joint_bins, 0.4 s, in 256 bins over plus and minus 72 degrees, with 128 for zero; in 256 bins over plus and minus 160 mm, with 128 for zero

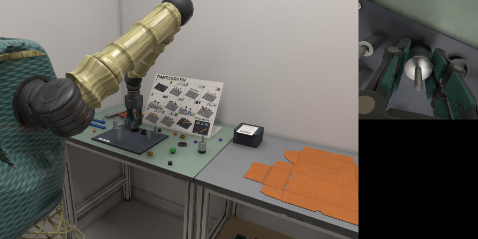R joints 125 17 39 109 -62 -48 65, 684 -40 56, 0 -1 -100, 0 -100 1, 32. Torso joints 566. Base. Camera -446 -786 563, 86 37 -34, 41 -91 3

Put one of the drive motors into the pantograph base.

128 128 128 128 128 129 128 0 128 128 128 128
